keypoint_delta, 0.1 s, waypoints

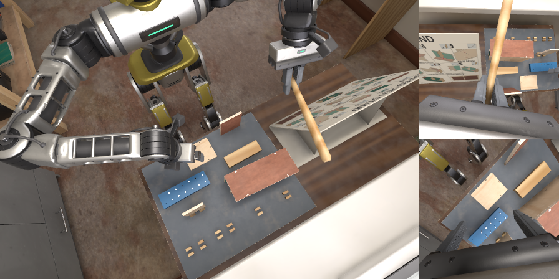R -118 640 177, 12 98 13, 99 -11 -8, 102. L 182 491 319, 10 91 -41, -97 1 -23, 12. Base. Camera 806, -6 94 34, 100 6 0

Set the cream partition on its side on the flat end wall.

R469516430543482587525479515 L501499500511501504487501498 B500500500
